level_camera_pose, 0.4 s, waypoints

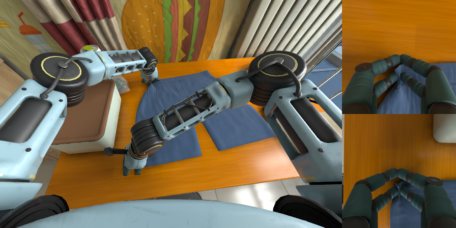R -149 487 118, -42 91 -6, -13 0 99, 0, tips 19 -8 128, 19 4 126, -19 8 128, -19 -8 128. L -117 485 578, -9 87 49, 98 0 20, 0, tips 19 7 128, 19 -5 127, -19 -8 128, -19 9 128. Base. Head 0 55. Camera 508, 0 82 57, 100 0 0
R463622280458591494487500599000t500500500i500500500m500500500r500500500 L471621395491587549598500520000t500500500i500500500m500500500r500500500 B500500500 E500500

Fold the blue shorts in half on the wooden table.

R463622280458591494487500599005t500497502i500503503m500501502r500500501 L470622395490587549598500520004t500503502i500497503m500499501r500500501 E499500
